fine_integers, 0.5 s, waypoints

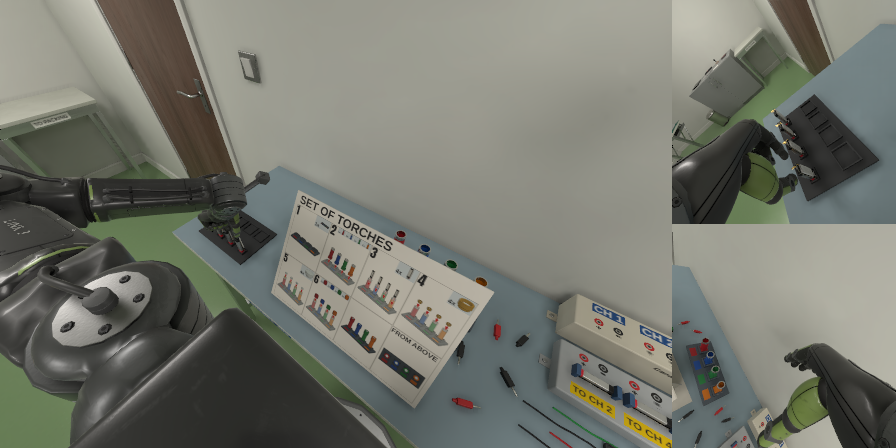R 488 -129 532, -1 -1 -100, 86 50 -1, 96, tips 15 -12 123, 21 106 124, 4 106 125, -13 107 122, -28 104 102. L 262 559 108, 0 0 -100, 0 -100 0, 12, tips 15 -28 124, 15 -66 125, 6 -44 74, -10 -40 66, -22 -39 60. Base. Head 38 47. Camera 84 51 620, 54 42 -73, 62 -79 0
48824,-12884,53172,15668,27221,-192,9600,1495,-1203,12307,2110,10565,12424,396,10633,12532,-1254,10668,12163,-2815,10436,10223,26197,55853,10776,31415,44,-63,1187,1472,-2774,12393,1514,-6561,12525,630,-4361,7440,-963,-3999,6586,-2160,-3921,5963,0,0,0,6625,8192

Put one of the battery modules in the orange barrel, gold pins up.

48911,-12898,53140,15676,27232,-186,9600,1492,-1200,12307,2112,10562,12425,393,10631,12533,-1256,10666,12164,-2816,10434,10224,26626,55671,7108,31456,179,-39,1195,1478,-2762,12395,1477,-6559,12489,638,-4350,7468,-967,-3998,6591,-2145,-3922,5973,2,0,2,6622,8192
